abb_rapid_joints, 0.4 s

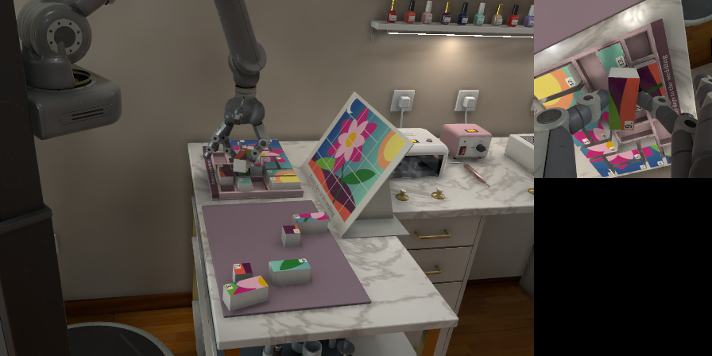R joints 7 45 0 112 -7 26 -135, 546 -63 113, 0 0 -100, -53 85 0, 33, tips 0 -29 175, 30 98 175, 0 27 178, -30 94 176. Torso joints 868. Base. Camera -403 -1050 717, 66 61 -44, 70 -71 6
MoveAbsJ [7.4,45.4,0.1,112.0,-7.2,26.1,-135.1], vmax, fine, tool0;
g_MoveTo 32.7;
Set_thumb [0.0,-29.3,175.4];
Set_index [30.3,98.0,175.5];
Set_middle [0.0,26.7,177.7];
Set_ring [-30.3,94.4,175.8];
Set_torso [868.1];
Set_base [0.0,0.0,0.0];

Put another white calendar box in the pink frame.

MoveAbsJ [-3.0,48.3,3.3,105.4,-13.0,30.5,-136.5], vmax, fine, tool0;
g_MoveTo 18.1;
Set_thumb [0.0,-21.7,172.8];
Set_index [30.3,97.9,175.5];
Set_middle [0.0,14.3,173.3];
